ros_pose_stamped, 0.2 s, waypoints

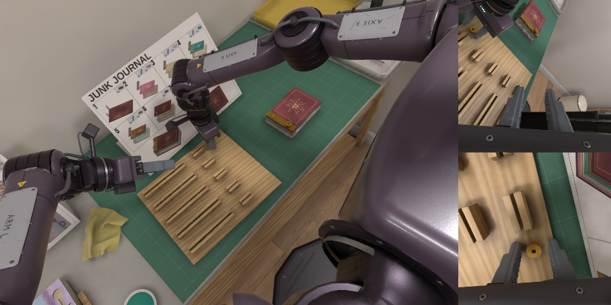R 589 -56 23, 0 0 -100, 95 -32 0, 34. L 496 134 249, -32 -76 -57, -71 -21 67, 26. Base. Camera 118 250 831, 41 -33 -85, -77 -63 -13
right_pose: {position: {x: 0.5887, y: -0.0563, z: 0.0230}, orientation: {x: -0.813, y: -0.582, z: 0.000, w: 0.001}}
right_gripper: {position: 0.0341}
left_pose: {position: {x: 0.4959, y: 0.1343, z: 0.2494}, orientation: {x: 0.775, y: -0.428, z: 0.052, w: 0.463}}
left_gripper: {position: 0.0264}
base: {forward: 0.0000, left: 0.0000, turn_left: 0.000}

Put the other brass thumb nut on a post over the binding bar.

right_pose: {position: {x: 0.5887, y: -0.0567, z: 0.0210}, orientation: {x: -0.813, y: -0.582, z: 0.000, w: 0.001}}
left_pose: {position: {x: 0.4959, y: 0.1342, z: 0.2494}, orientation: {x: 0.775, y: -0.428, z: 0.052, w: 0.463}}
